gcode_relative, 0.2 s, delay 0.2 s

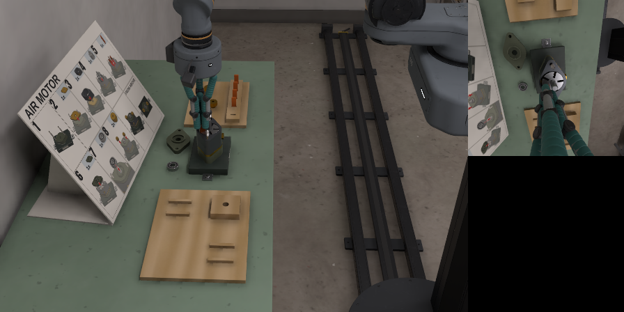R 608 -12 101, 1 0 -100, -81 -59 -1, 5. Base. Camera 457 1156 874, 5 -80 -60, -100 -5 -2

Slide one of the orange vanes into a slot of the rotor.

G91 G1 X0.3 Y-0.1 Z-4.4 A0.0 B0.0 C0.0 S0.2
